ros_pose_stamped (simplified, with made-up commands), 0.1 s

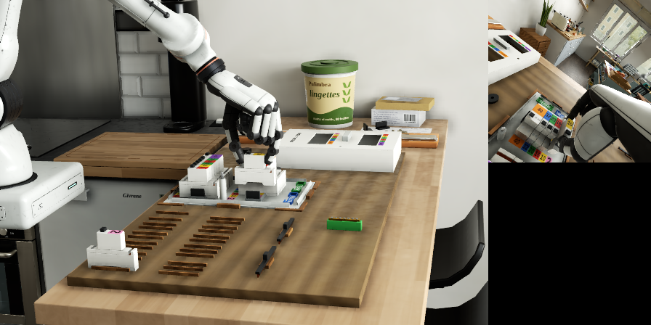R 638 76 117, 1 1 -100, 100 -1 1, 23, tips 22 35 176, 22 95 178, 9 64 89, -15 61 79, -31 59 72. Base. Camera 1034 -1577 544, -24 94 -25, 97 24 -4
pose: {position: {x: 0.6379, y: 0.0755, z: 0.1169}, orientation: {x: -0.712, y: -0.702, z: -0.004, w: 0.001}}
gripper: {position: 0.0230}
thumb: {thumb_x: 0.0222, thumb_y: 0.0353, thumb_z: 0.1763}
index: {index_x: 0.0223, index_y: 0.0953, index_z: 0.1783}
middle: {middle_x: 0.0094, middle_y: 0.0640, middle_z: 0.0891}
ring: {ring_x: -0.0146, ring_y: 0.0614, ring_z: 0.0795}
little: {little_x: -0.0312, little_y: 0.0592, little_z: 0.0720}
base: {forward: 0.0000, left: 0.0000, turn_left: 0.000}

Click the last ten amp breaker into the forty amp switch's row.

pose: {position: {x: 0.6390, y: 0.0766, z: 0.1076}, orientation: {x: -0.714, y: -0.700, z: -0.006, w: 0.001}}
gripper: {position: 0.0077}
thumb: {thumb_x: 0.0237, thumb_y: 0.0578, thumb_z: 0.1707}
index: {index_x: 0.0251, index_y: 0.0726, index_z: 0.1720}
middle: {middle_x: 0.0094, middle_y: 0.0632, middle_z: 0.0887}
ring: {ring_x: -0.0150, ring_y: 0.0618, ring_z: 0.0791}
little: {little_x: -0.0302, little_y: 0.0585, little_z: 0.0728}
base: {forward: -0.0001, left: 0.0000, turn_left: 0.000}
